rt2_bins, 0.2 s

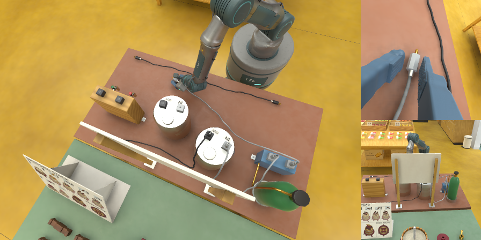R 252 -452 25, -47 -57 -67, -86 47 20, 29. Base. Camera 826 -217 980, -31 -15 -94, -22 97 -9

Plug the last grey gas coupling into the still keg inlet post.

0 128 127 125 129 128 128 185 128 128 128
